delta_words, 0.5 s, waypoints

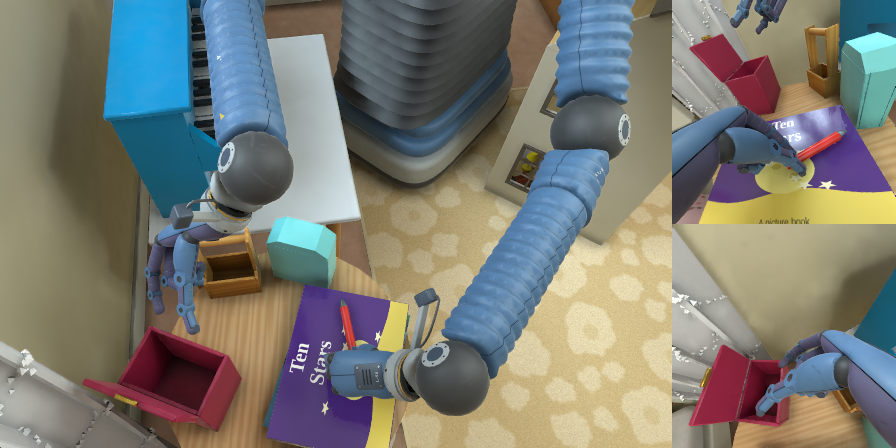R -209 658 250, -15 64 -75, -78 39 49, 37, tips 15 4 143, 15 78 143, 6 34 80, -8 32 70. L 29 818 241, -6 92 40, 99 0 15, 5, tips 17 -23 145, 16 -49 142, 6 -37 76, -9 -32 67. Camera 1301, 0 86 51, 100 -1 0

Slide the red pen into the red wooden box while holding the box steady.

R left 38 down 27 near 12 tipaway 12 ccw 17 tipleft 4 close 1t499500500i500500500m500500500r500500499 L right 1 down 4 away 1 tipaway 0 close 5t499486500i501511495m500500494r500498494
